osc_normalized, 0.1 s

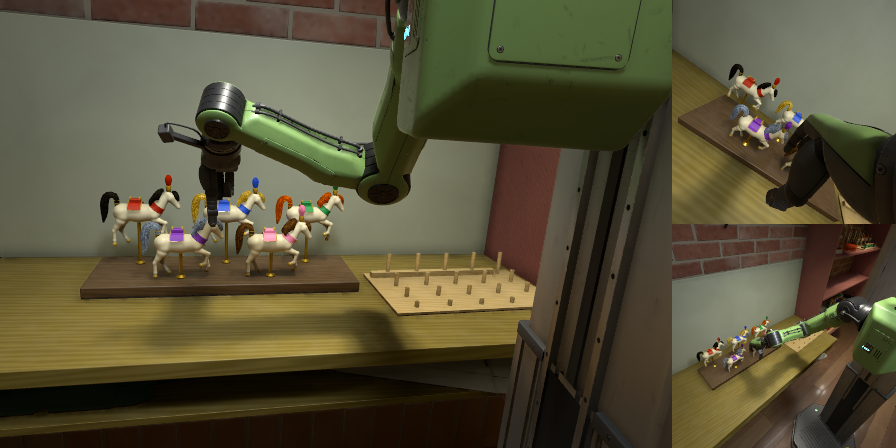R 400 -434 202, 1 -9 -100, 22 -97 9, 40, tips 15 9 124, 15 84 126, 7 44 74, -10 40 66. Base. Camera 190 422 412, -2 -97 -25, -100 0 7

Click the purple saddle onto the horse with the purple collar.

done
